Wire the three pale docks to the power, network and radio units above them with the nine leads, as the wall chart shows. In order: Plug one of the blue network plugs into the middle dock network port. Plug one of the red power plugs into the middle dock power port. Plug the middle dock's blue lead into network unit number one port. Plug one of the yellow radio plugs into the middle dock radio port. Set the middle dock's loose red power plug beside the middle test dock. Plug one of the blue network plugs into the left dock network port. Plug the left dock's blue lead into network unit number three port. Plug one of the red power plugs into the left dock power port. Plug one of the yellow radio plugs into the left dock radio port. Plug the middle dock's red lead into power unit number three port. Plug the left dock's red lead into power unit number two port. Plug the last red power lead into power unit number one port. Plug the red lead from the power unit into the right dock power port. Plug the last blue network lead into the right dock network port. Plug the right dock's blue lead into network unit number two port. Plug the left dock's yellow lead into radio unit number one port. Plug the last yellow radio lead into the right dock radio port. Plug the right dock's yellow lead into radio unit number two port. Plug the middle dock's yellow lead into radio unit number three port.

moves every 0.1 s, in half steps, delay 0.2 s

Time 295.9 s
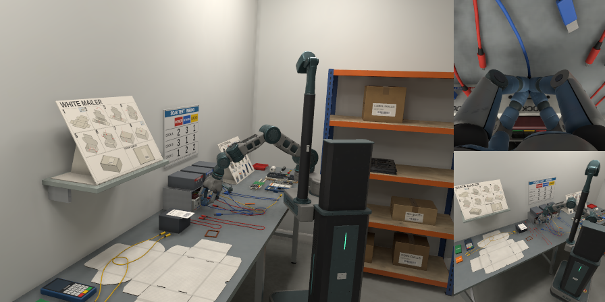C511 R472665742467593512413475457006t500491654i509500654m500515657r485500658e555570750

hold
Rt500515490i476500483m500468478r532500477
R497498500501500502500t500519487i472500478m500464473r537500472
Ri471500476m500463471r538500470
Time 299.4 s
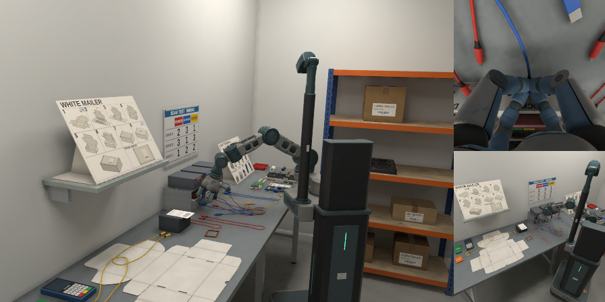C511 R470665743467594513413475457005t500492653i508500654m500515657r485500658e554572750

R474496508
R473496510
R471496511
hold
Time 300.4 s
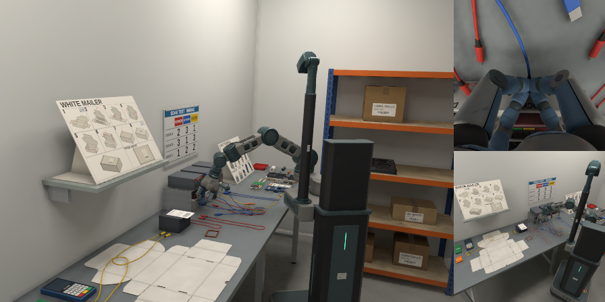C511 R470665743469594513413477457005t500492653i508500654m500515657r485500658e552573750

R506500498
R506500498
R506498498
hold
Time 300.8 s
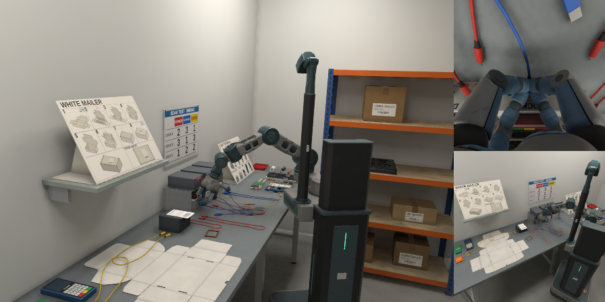C511 R470665743466593513413475457005t500492653i508500653m500515657r485500658e554572750

hold
Rt500525481i463500465m500454458r546500457
Rt500511492i480500484m500471479r529500478
Rt500493502i504500500m500497496r503500496
Rt500486504i514500504m500507500r492500500
Rm500509500r491500500
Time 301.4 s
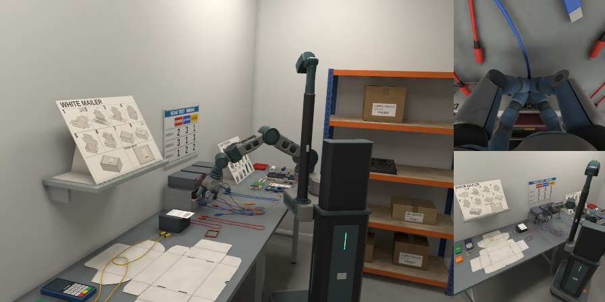C511 R470665743466593513413474457005t500492653i508500653m500515657r485500658e554572750

Rm500509502r491500502
Rm500504501r497500501
Rm500500501
R503498500
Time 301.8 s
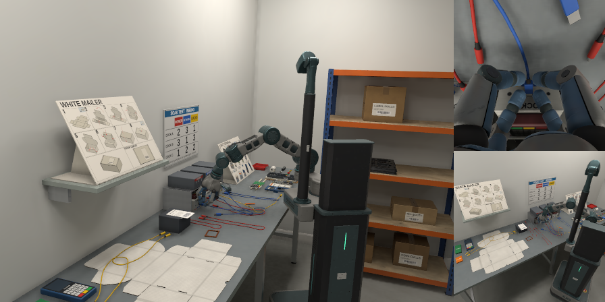C511 R471665743466593513413474457025t500478657i521500657m500522657r478500657e554571750

R506496498
R508492497500498500500
R508490497
R505492497
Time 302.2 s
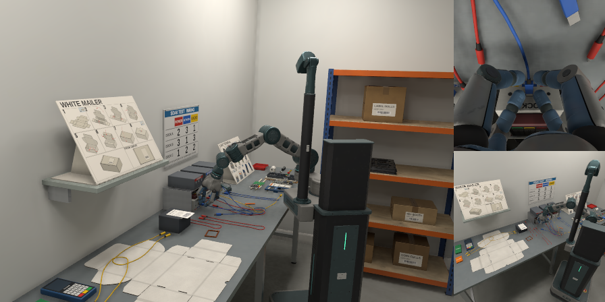C511 R471665742465593513413474457026t500478657i522500657m500522658r477500657e555571750

hold
hold
hold
R498504501
R497512502
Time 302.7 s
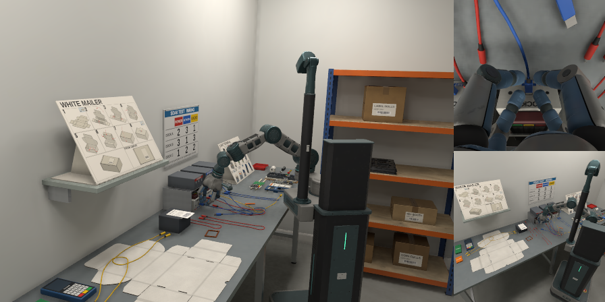C511 R472663742465593513414474457026t500478657i522500657m500522658r477500657e556570750

R496514501
R496512501
R498508501
hold
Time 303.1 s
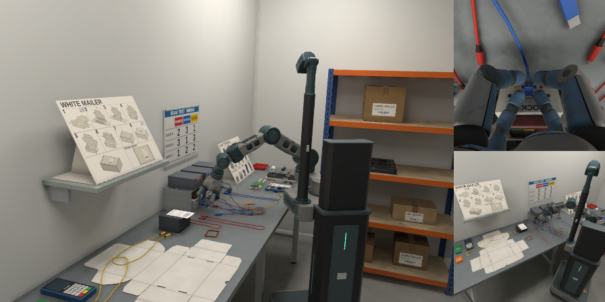C511 R471666742465593513414474457026t500478657i522500657m500522658r477500657e555571750

hold
Rt500504500i496500500m500494500r505500500
hold
Rt500505500i495500500m500494500r505500500
Rt500505500i495500500m500499499r500500499
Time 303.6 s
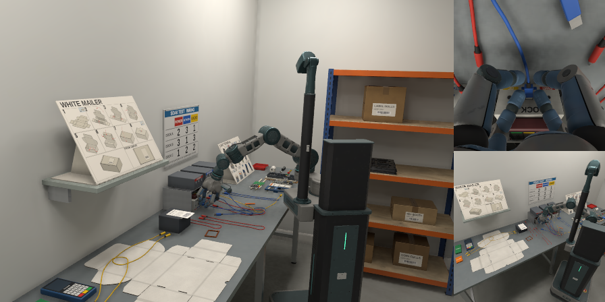C511 R471666742465593513414474457024t500479657i521500657m500521658r478500658e555572750

Rt500505500i495500500r499500499
Rt500505500i495500500
Rt500505500i495500500
Rt500501500i495500500
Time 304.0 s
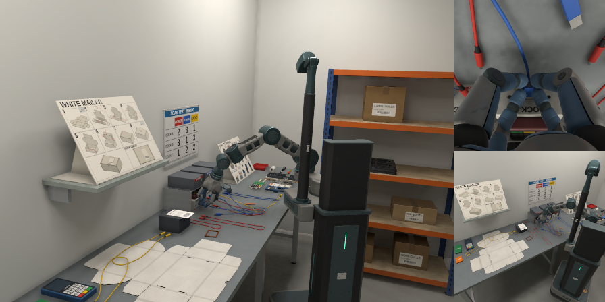C511 R471666743465593513414474457016t500485658i515500657m500519658r479500658e555571750

Rt500503499i498500499m500498499r502500500
Rt500508496i491500495m500491496r509500497
hold
Rm500492497
hold
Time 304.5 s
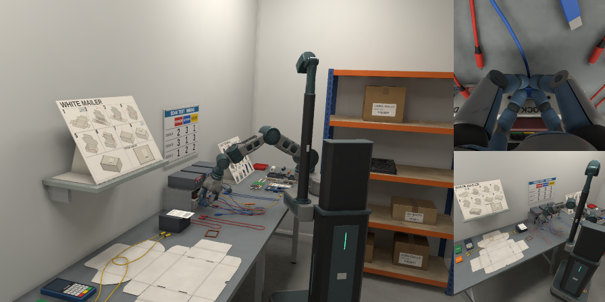C511 R472666742466593513414474456011t500487658i512500658m500517657r482500657e555571750

hold
hold
R497500500
R497498500
R498496501
R498494501
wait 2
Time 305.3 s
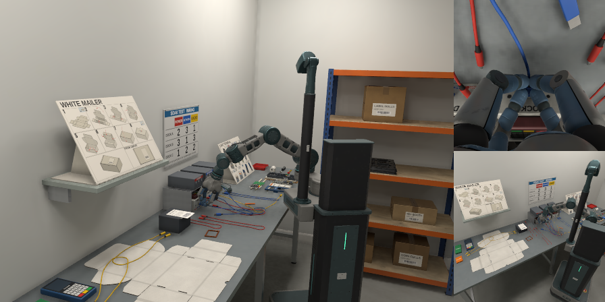C511 R471666742466593513414474456009t500487658i512500658m500515656r484500656e555571750

hold
R496498501
R492498503
R491498504500500500500
R489498505i491500495m500494497r505500497
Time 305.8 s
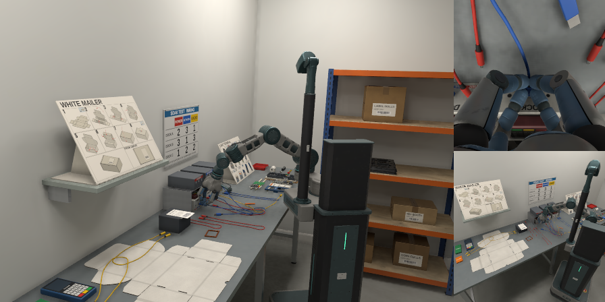C511 R471665742466593513414474457009t500487658i512500658m500515656r484500656e555571750

R487498506t500508496i489500495m500493497r507500497
R485498506t500509496i488500494m500491496r508500496
R481498508t500510495i487500493m500490495r509500495
R477498509i486500492m500489494r510500494
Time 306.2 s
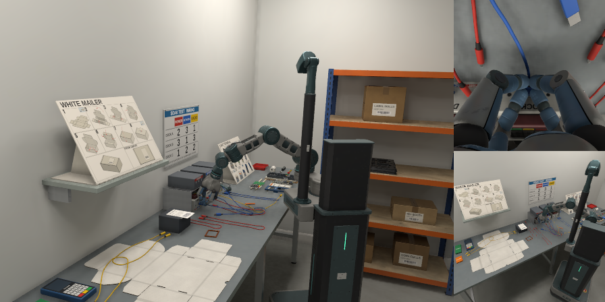C511 R471665743467594512414475456009t500487658i512500658m500515656r484500656e554571750

R474500511t500511494i485500491m500488493r511500494
R477498509t500512494i484500491m500487493r513500494
R477498509t500513493i483500491m500486493r514500493
Rt500514493i483500490m500485492r515500492
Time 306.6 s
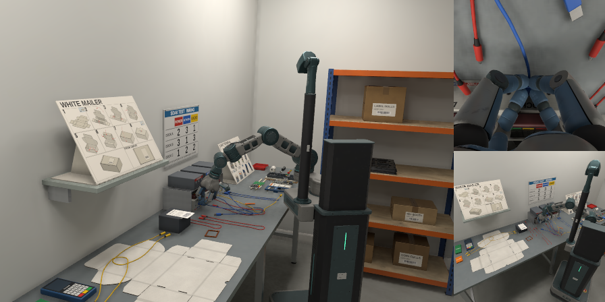C511 R469665743468594512413476456008t500487658i511500657m500514656r483500656e552572750

Rt500515492i482500489m500484491r516500491
Ri481500488m500483490r518500490
Rt500516491i480500487m500481489
R486498505i479500487r520500489
R492498503t500517490i478500486m500479488r521500488
R500498500t500518490i477500485m500478487r522500487
R506498498t500519489i476500484m500477486r523500486
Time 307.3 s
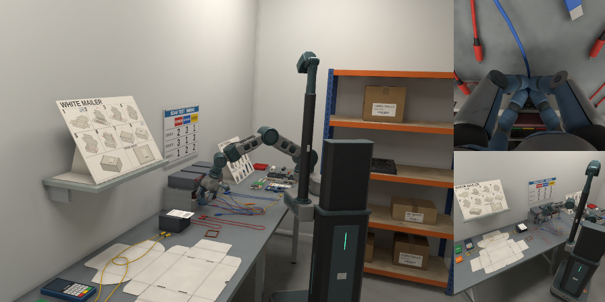C511 R469665743468594512413476456008t500487658i510500656m500514656r483500656e552572750

R506498498i475500483m500476484r524500485
Rt500519488i474500482m500474483
Rt500520488i474500482r525500484
Ri473500481m500472482r526500483
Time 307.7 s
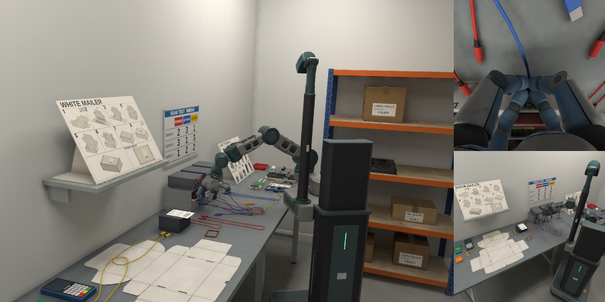C511 R470665743466593513414474457008t500488657i509500656m500515657r484500656e554571750

Rt500520488
Rt500513491i482500487m500480487r519500488
Rt500500497i499500496m500495496r505500497
Rt500490500i512500501m500509501r487500505
Rt500489501i514500502m500511502r485500506
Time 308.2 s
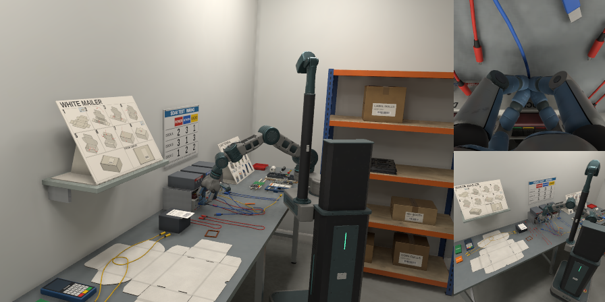C511 R470665742466593512414474456005t500489657i509500656m500513656r492500652e554571750

Rt500491502m500508503r486500506
Rt500497501i505500501m500504501r494500502
hold
hold
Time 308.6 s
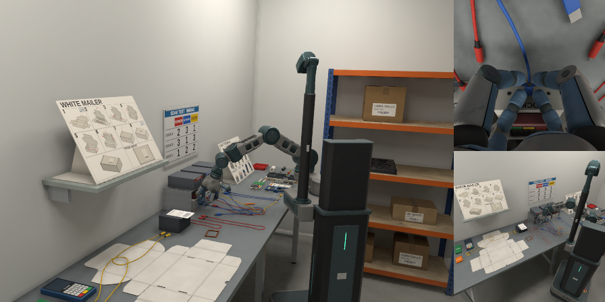C511 R470665743466593513414474456025t500478657i521500657m500521657r479500657e554571750

R504496499
R508492497
R512492496
R510492497
hold
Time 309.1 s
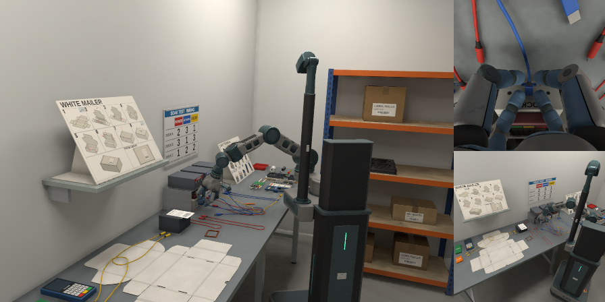C511 R471664742466593513414474456026t500477658i523500657m500523657r477500657e555571750

R502498499
hold
hold
R497504502
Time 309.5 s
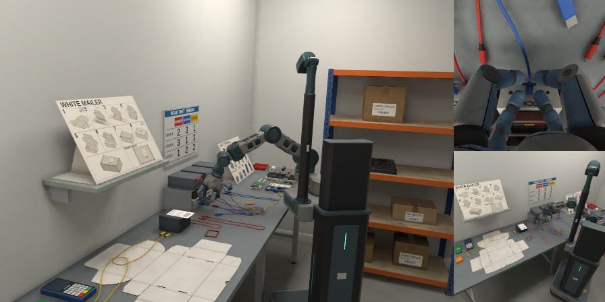C511 R472663742466593513414474457026t500477658i523500657m500523657r477500657e556569750

R491510504
R486514505
R486512505
hold
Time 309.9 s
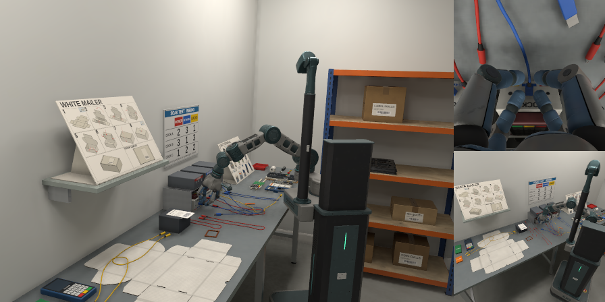C511 R471664742466593513414474457026t500477658i523500657m500523657r477500657e555570750

hold
hold
Rt500505500i496500500m500496500r505500500
hold
